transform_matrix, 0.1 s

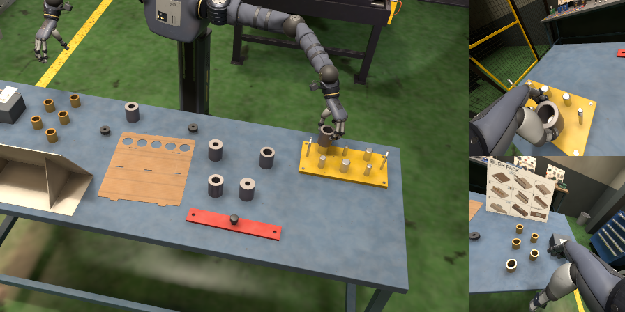R 522 -305 195, 5 29 -96, 98 -18 0, 96, tips 15 -12 123, 21 106 124, 4 106 125, -13 107 122, -28 104 102. L 370 838 120, 25 -13 -96, -43 -90 1, 48, tips 15 -14 124, 24 -76 125, 6 -78 126, -10 -43 56, -22 -42 51. Base. Camera 1768 1011 1371, -65 -25 -72, -41 91 5
right matrix: 0.168 0.984 0.052 0.522 0.942 -0.176 0.286 -0.305 0.291 0.001 -0.957 0.195; gripper: 0.096; thumb: 0.015 -0.012 0.123; index: 0.021 0.106 0.124; middle: 0.004 0.106 0.125; ring: -0.013 0.107 0.122; little: -0.028 0.104 0.102
left matrix: 0.869 -0.426 0.252 0.370 -0.405 -0.904 -0.133 0.838 0.284 0.014 -0.959 0.120; gripper: 0.048; thumb: 0.015 -0.014 0.124; index: 0.024 -0.076 0.125; middle: 0.006 -0.078 0.126; ring: -0.010 -0.043 0.056; little: -0.022 -0.042 0.051
base: 0.000 0.000 0.000

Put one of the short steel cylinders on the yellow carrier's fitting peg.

right matrix: 0.168 0.984 0.053 0.522 0.942 -0.176 0.287 -0.307 0.292 0.001 -0.956 0.195
left matrix: 0.869 -0.426 0.252 0.369 -0.405 -0.905 -0.132 0.837 0.285 0.013 -0.959 0.112; gripper: 0.033; thumb: 0.020 -0.057 0.110; index: 0.021 -0.054 0.120; middle: 0.006 -0.057 0.119
